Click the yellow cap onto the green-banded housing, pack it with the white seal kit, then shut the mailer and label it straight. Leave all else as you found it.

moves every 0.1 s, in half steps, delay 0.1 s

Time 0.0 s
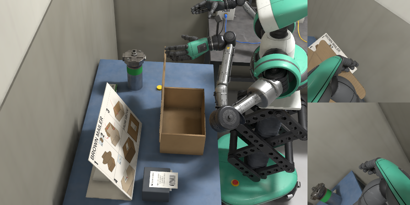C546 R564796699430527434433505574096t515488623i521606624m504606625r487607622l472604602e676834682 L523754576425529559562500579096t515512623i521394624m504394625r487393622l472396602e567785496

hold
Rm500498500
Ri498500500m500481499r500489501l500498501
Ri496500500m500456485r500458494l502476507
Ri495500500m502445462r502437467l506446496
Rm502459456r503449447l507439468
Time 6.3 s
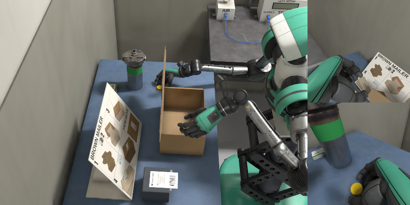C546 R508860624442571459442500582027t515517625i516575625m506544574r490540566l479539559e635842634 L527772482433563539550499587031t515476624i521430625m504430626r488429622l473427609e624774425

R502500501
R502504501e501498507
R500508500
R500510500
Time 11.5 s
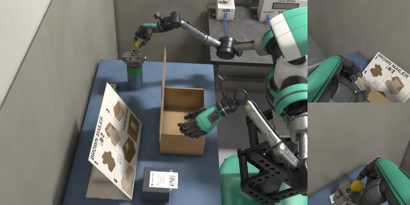C546 R480798632446574461442501581015t516526624i515568625m506544566r490542559l478540553e593810640 L527772482433563539550499587031t515476624i521430625m504430626r488429622l473427609e624774425

R482522483t500508499i501493499m500500498r500500499l501501499
R493514492t500506499i500494499r500501498
Rt500503499i500496499r500500499
Rm500500501l500500501
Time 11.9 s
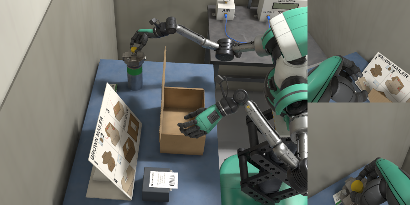C546 R477802629446574461442500581014t515527624i515568625m506544565r490543558l479541552e591810636 L527772482433563539550499587031t515476624i521430625m504430626r488429622l473427609e623774425

Rr500499501
Rm500500502
R500504500
R500508500
R500510500
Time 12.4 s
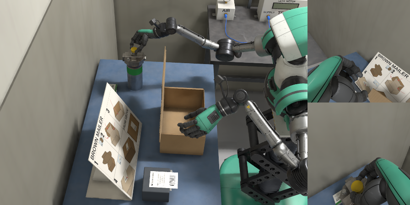C546 R477803629446574461442500581014t515526624i515568625m506544566r490542559l478541553e591811636 L527772482433563539550499587031t515476624i521430625m504430626r488429622l473427609e624774425

R502510501
R502510501
R500510500
R500510500
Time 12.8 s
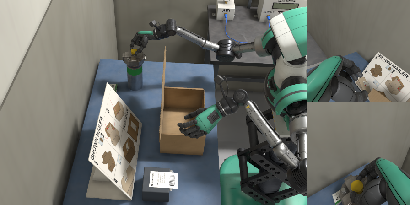C546 R477805629446574461442500581014t516527624i515568625m506544567r490542559l478541553e592812636 L527772482433563539550499587031t515476624i521430625m504430626r488429622l473427609e624774425

R502512501t500505499r500500501l500499501
Rt500506499i501495499
Rt499507499i501493499m500500499r500501499l500500499
Rt499508498i501492498m500501498r500501498
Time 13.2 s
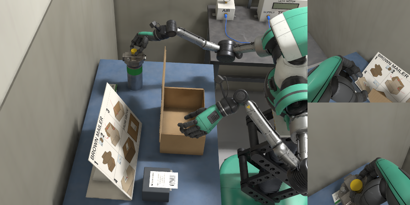C546 R477806629445574461442500581014t517527624i516568625m506544566r490542559l478541553e592813636 L527772482433563539550499587031t515476624i521430625m504430626r488429622l473427609e624774425

Rt499509498i501491498m500500497l501501498
R500500500500500500500t499510498i501490498m500501498r500501498l500501498
Rm500500498
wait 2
R500500500
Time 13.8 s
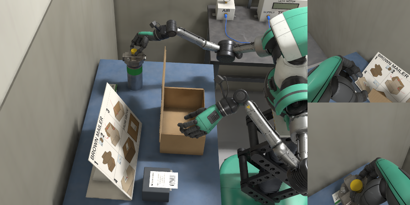C546 R477806629445574461442500581013t516528624i515567625m506545563r490543556l478542551e592813636 L527772482433563539550499587031t515476624i521430625m504430626r488429622l473427609e624774425

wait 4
Rt500505499i501495499
Rt500499500i500501500
hold
Rt500498500i500502500
Rt500498500i500502500
Rt500497500i500503500
Rt500496500m500500502r500499501l500499501
Rt499497500m500499506r500500503
Rt499498500r500498506l501498505
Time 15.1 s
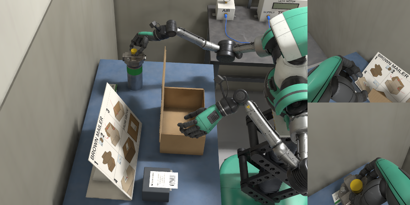C546 R477806629445574461442500581021t516523624i515572625m506545564r490543557l478541551e592813636 L527772482433563539550499587031t515476624i521430625m504430626r488429622l473427609e624774425

Ri500501500m500500506r500499503l501499503
R499492502t499499500m500500506r500497504l501499503
R499484502t499500500m500500505r500499505l501499505
R501480503t500505500i500496500
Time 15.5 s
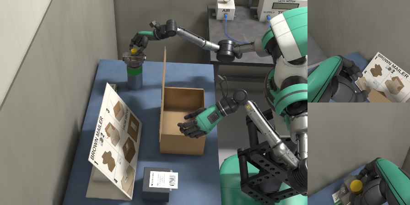C546 R477805629445574461442500581022t515521624i515573625m506544572r490540562l479539555e592812636 L527772482433563539550499587031t515476624i521430625m504430626r488429622l473427609e624774425

R501480503t500505500l500500503
R499486502i500496500
R499494502
Rt500507498i500492498m500500499r500500498l500500499
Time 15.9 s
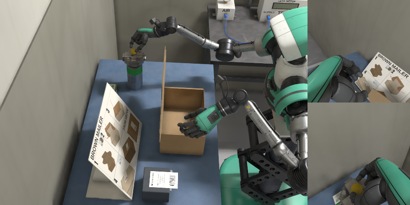C546 R477801629445574461442500581015t515526624i516569625m506544574r490540566l479539559e591810636 L527772482433563539550499587031t515476624i521430625m504430626r488429622l473427609e624774425

Rt500503500i500496500m500500501r499500500l500500501
Rt500502500i500497500
Rt500500501i500499501r500500501l500500501
Rt500502501i500497501
Rt500503500i500496500
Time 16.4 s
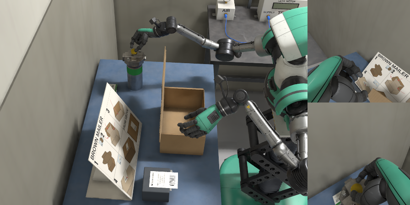C546 R477801630445574461442500581010t515529624i516564625m506543574r490540566l478539560e591810636 L527772482433563539550499587031t515476624i521430625m504430626r488429622l473427609e624774425

Rt500504500i500495500
Rt500505500i501494500
Rt500499500
Rt500505498i501495498m500500499l501500499
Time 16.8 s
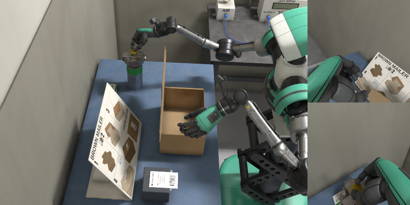C546 R477801630445574461442500581005t515532625i516560626m506544575r490540566l478539560e591810636 L527772482433563539550499587031t515476624i521430625m504430626r488429622l473427609e624774425

Rt500511496i501490495m500500497r500500497l501500497
Rt501518494i502484493
Rm500500497r500500497l501500497
Rt502518494i503484494m500500497r500500497l501500497
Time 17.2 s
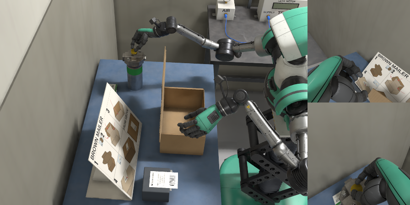C546 R476801630445574461442500581005t515531624i516559625m507544572r490540563l479539557e591810636 L527772482433563539550499587031t515476624i521430625m504430626r488429622l473427609e624774425

Rm500500497
Rm500500497r500500497l500500498
Rm500500497r500500497l500500498
hold
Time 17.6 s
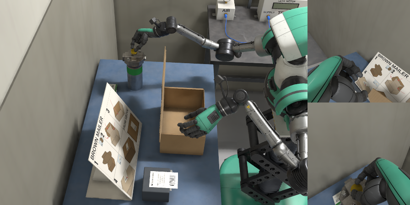C546 R477802630445574461442500581005t515532624i516559625m507544569r490540561l479539555e591810636 L527772482433563539550499587031t515476624i521430625m504430626r488429622l473427609e624774425

Rm500500497r500501497l500501498
R500504500
R500508500m500500497
R500512500
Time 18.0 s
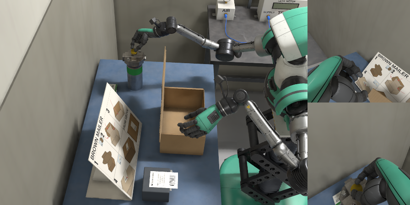C546 R477802630445574461442500581005t515532624i516559625m507544565r490541557l479540552e591810636 L527772482433563539550499587031t515476624i521430625m504430626r488429622l473427609e624774425

R500518500m500501498r499501499l500501499
R500522500
R498522499
R500526500r500502499l500501500
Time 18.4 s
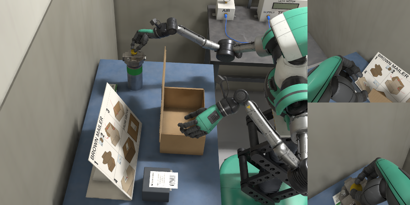C546 R477803630444573461442499581005t517532624i517559625m507545563r490542556l478541551e592811636 L527772482433563539550499587031t515476624i521430625m504430626r488429622l473427609e624774425

R498530499
R497502501500500500500
R497500501500500496500
hold
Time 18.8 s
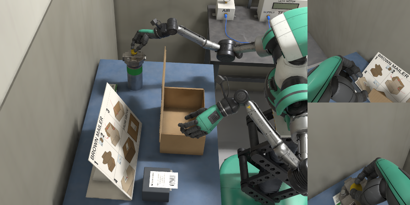C546 R477803630444573461442499581005t517532624i517559625m507545563r490543556l478542551e592812636 L527772482433563539550499587031t515476624i521430625m504430626r488429622l473427609e624774425

R500502500
hold
hold
R500494500501500498500
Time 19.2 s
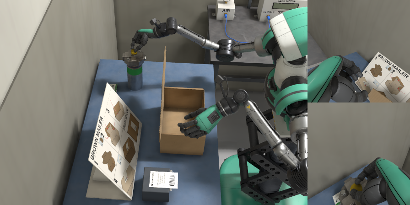C546 R477802630445574461442500581005t517532624i517559625m507545563r490543556l478542551e591811636 L527772482433563539550499587031t515476624i521430625m504430626r488429622l473427609e624774425

R500486500t499513496i501489496m500500502r500499501l501499501
R500484500t499501499i500501499m500499505r500498504l501498503
Rt499491500i499512500m500500507r500499506l501497506
Rt500488500i499516501m499499508r500498508l501498506
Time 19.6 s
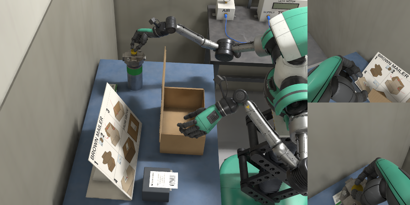C546 R476801629445574461442500581002t515534623i517557624m507544566r490542558l479540553e590810636 L527772482433563539550499587031t515476624i521430625m504430626r488429622l473427609e623774425

Rl500499505
R500502500m500499504l500500503
Rm500500502r500500502
hold
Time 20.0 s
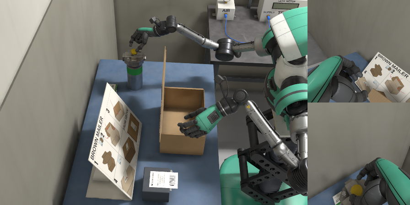C546 R477800630445574461442500581022t515521624i515573626m506543573r490540565l479539559e590810636 L527772482433563539550499587031t515476624i521430625m504430626r488429622l473427609e624774425

R501500498
hold
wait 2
R500514500
R501526498
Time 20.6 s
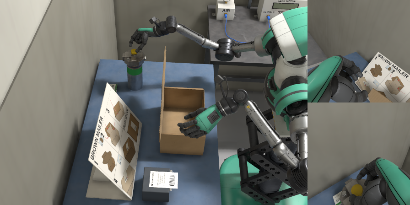C546 R476801629445574461442500581023t515520624i515573626m506543574r490540566l479539560e590810636 L527772482433563539550499587031t515476624i521430625m504430626r488429622l473427609e624774425

R501528498
R501520498
R501512498
hold
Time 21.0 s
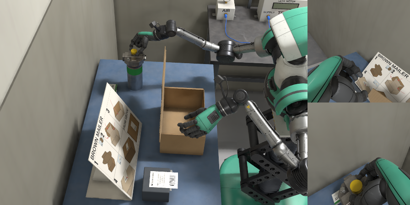C546 R477806629446574461442500581023t515520624i515573626m506543574r490540566l479539560e592813636 L527772482433563539550499587031t515476624i521430625m504430626r488429622l473427609e624774425

hold
Rt500503500i499497500
Rt500505500i499495500
Ri500495500
Rt500504500i500494500
Rt500503500i500494500
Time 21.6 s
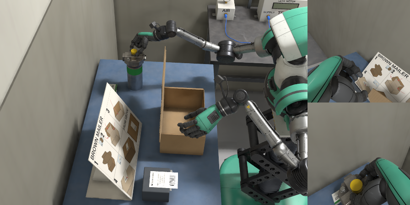C546 R477806629446574461442500581017t515524624i515569626m506543574r490540566l479539560e592813636 L527772482433563539550499587031t515476624i521430625m504430626r488429622l473427609e624774425

Rt500503500i500499499
Rt500502500i500496499
Rt500506499i501491498m500500498r500500498l500501498
Rt501510497i502487497m500500497r500500497l501500497
Rm500500497l501500497
Rt501511497i502487497m500500497r500500497l501501497
Rm500500497r500500497l501500497
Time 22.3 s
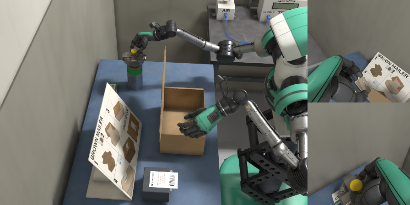C546 R476806629446574461442500581014t515526624i515566625m506544571r490540563l479539557e592813636 L527772482433563539550499587031t515476624i521430625m504430626r488429622l473427609e624774425

Rm500500497l500500498
Rm500500497r500500497l500500498
hold
Rm500500497r500501497l500501498
hold
Rm500500497l500501498
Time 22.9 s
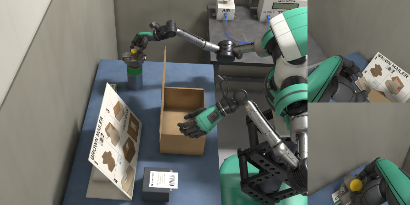C546 R477806629445574461442500581014t515526624i515566626m506544566r490541558l479540553e592813636 L527772482433563539550499587031t515476624i521430625m504430626r488429622l473427609e624774425

Rm500501498r499501498
R503498499
R503496499
Rm500501499r500502499l500501500
hold
hold
hold
R503496499
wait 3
R503494499
hold
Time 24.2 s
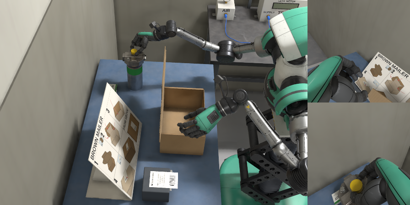C546 R477806629446574461442500581014t515527624i515566626m506546562r490543556l478542551e592813636 L527772482433563539550499587031t515476624i521430625m504430626r488429622l473427609e624774425

R503498499
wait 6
R503500499
hold
hold
Rt501508498i501490497
Rt500503499i500497499
Rt500499500i500501500
Ri500501500
Rt500498500i500501500
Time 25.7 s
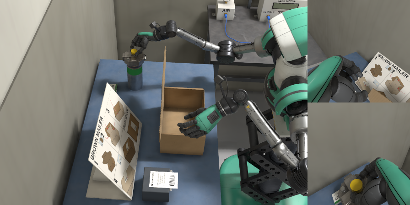C546 R477806629445574461442500581016t515526624i515569626m506546562r490543556l478542551e592813636 L527772482433563539550499587031t515476624i521430625m504430626r488429622l473427609e624774425

Rt500497500i500501500
Rt500495500i501505500m500499502r500499501l500499501
Ri500505499m500498506r500499502l500500503
Ri500503499m500498507r500498506l501498505
Rm500499507r500499504l500499503
R501496503t500496500i500503500m500500506r500499506l501498505
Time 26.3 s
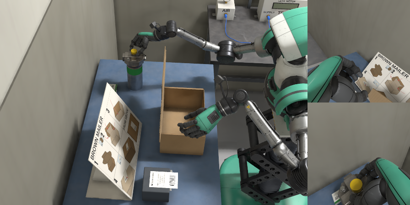C546 R477806629445574461442500581023t515521624i515574625m506543569r490541560l478540555e592813636 L527772482433563539550499587031t515476624i521430625m504430626r488429622l473427609e624774425

R510486507t500491501i500508501r500499505
R523474517497500501500t500496501i500503501l501499503
R543478531489498510500t500493500i500506500m500500501l500500502
R561490545479496521500t500491500i500509500r500500501
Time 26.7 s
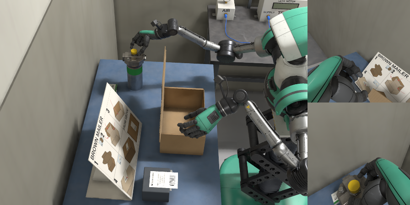C546 R480803631445573460442501581032t515515625i515579626m506543574r490540565l479539559e595815639 L527772482433563539550499587031t515476624i521430625m504430626r488429622l473427609e624774425

R562514548477496527500t500485500i500515500
R552534546478496529500t500483500i500517500
R535552534480496528500t500482499i500516498
R523562522483496527500t501487498i501511497
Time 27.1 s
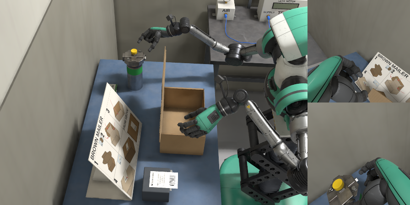C546 R490805640435556449440502580054t514500625i515595626m506543574r490540566l478539560e609825643 L527772482433563539550499587031t515476624i521430625m504430626r488429622l473427609e624774425

R517570516480496528500
R515578516476496529500i500504499
R515584516475496530500
R510582516478496529500
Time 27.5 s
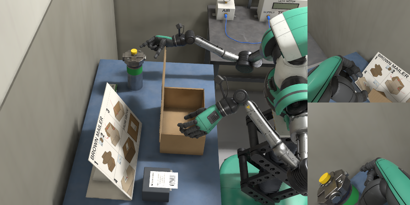C546 R494819643427534440437501578070t515488623i516602625m506543574r490540566l478539560e623835641 L527772482433563539550499587031t515476624i521430625m504430626r488429622l473427609e624774425

R506554511485498518500
R503520508
hold
hold
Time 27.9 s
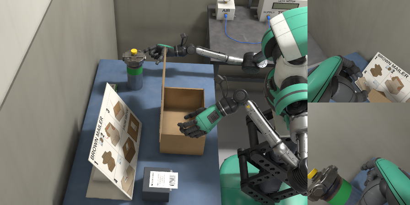C546 R496830645425518436435500576072t515487623i515606624m506543574r490540566l478539560e630837642 L527772482433563539550499587031t515476624i521430625m504430626r488429622l473427609e624774425

hold
Rm500500501
Ri502500500m499502514r500500503l501499501
Ri504500500m498515536r499503528l501498516
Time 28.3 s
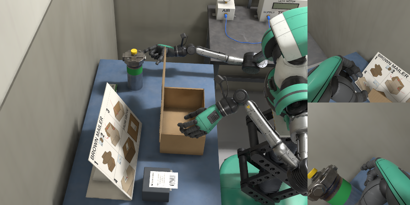C546 R496830645425518436435501576072t516487623i515605624m506543578r490540567l479539560e630837642 L527772482433563539550499587031t515476624i521430625m504430626r488429622l473427609e624774425

Ri505500500m498545547r496530552l499512540
Rm499553534r496555550l494544546
Rm500545515r498563526l492565525
Rm500524501r501538505l495549504
